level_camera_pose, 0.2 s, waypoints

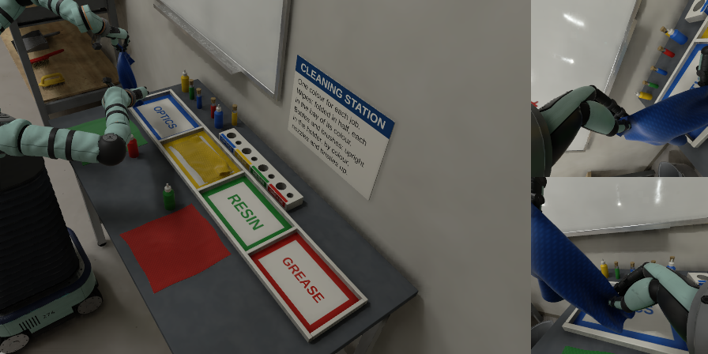R -428 917 1405, -33 60 73, 88 -8 47, 2, tips 12 32 105, 18 45 106, 4 47 105. L -482 775 1488, -9 92 38, -85 13 -52, 0, tips 13 -31 105, 18 -43 106, 3 -42 105. Base. Camera 1066, 5 68 73, 100 -7 0
R393729601467560573588492547002t500500500i500500500m500500500 L379694622491592538415513448000t500500500i500500500m500500500 B500500500

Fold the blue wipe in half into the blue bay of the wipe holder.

R393729601467560573588492547028t501484500i500518500m500515500 Lt500497499i500502499
